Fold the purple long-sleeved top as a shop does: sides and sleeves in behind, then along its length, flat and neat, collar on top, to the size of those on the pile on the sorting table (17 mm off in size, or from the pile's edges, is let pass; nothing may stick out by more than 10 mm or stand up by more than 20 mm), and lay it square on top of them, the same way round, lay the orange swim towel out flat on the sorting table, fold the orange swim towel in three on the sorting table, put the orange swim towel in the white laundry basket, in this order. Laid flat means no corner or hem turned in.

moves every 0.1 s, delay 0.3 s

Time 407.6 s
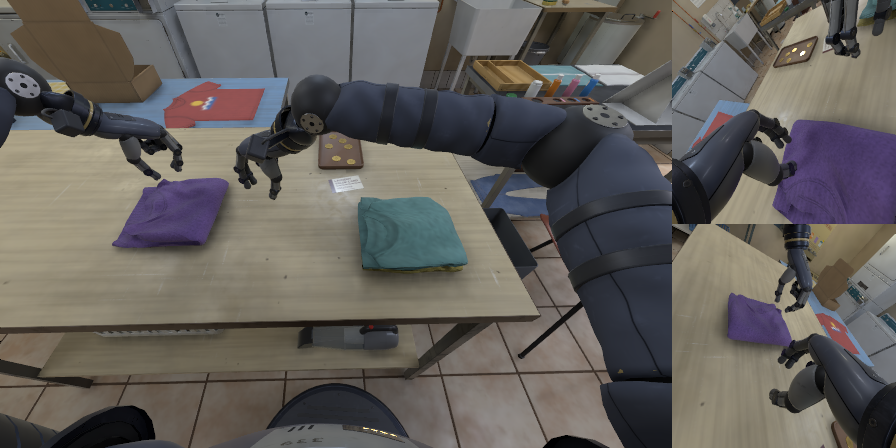C550 R463583347485599499414487550041t515519624i524575626m506575625r490540566l478539559e570542316 L408584364500600500432500426027t515475624i524432625m506433625r490460566l478461559e370553274 E503550

R482503494504485506500 L482508511501516499500e512499522
R482503494504485506500e487516501 L481512510501516498500e515503524
R481504494504485505500 L483516508501516498500e516504523
R481505495504485505500 L487520506500516498500
R480507495503486505500e479516499 L492523503500511499500
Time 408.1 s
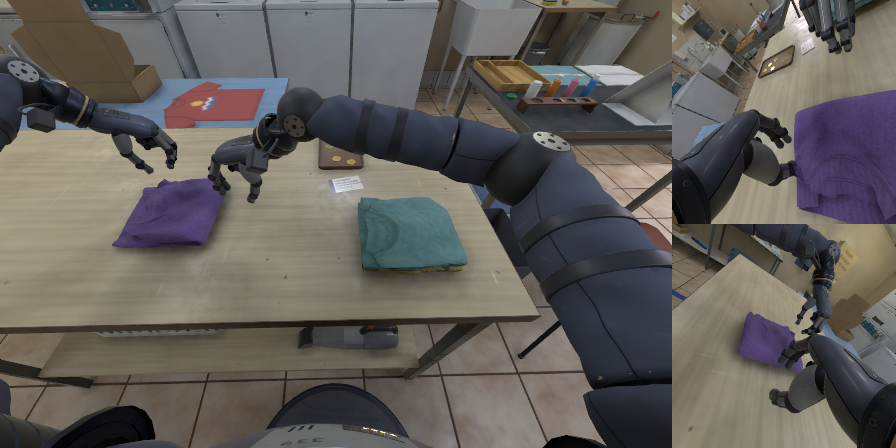C550 R452584345475597500406476526041t515519624i524575626m506575625r490540566l478539559e563551317 L399588372502600500414501450027t515475624i524432625m506433625r490460566l478461559e376554285 E503550

R479506496503488505500e480510498 L498525501500505499500
R481505497502492503500e482502498 L499523499
R485504498501497501500e486496499 L499516499
R492502500 L500508500
L501503500
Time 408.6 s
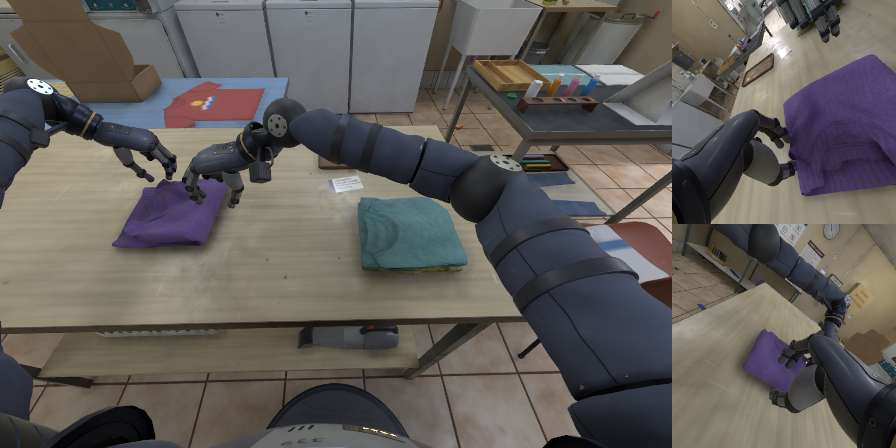C550 R441587342467594499406467499041t515519624i524575626m506575625r490540566l478539559e553558317 L393599374505600500405505470027t515475624i524432625m506433625r490460566l478461559e383557295 E503550

hold
hold
hold
hold
Lt500494500i500505500m500505500
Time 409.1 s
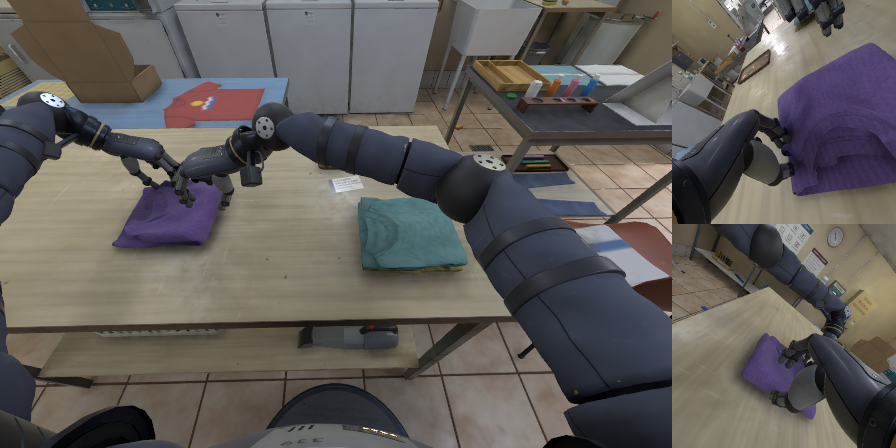C550 R437588342466594498406466496041t515519624i524575626m506575625r490540566l478539559e549557317 L393603374505600500405505470027t515475624i524432625m506433625r490460566l478461559e383559295 E503550

L501500501
L502500501i500505500m500505500
Lt500496500i500505500m500505500
L501499500t500496500i500505500m500505500
L501499501t500496500i500505500m500505500
Lt500496500i500506500m500505500
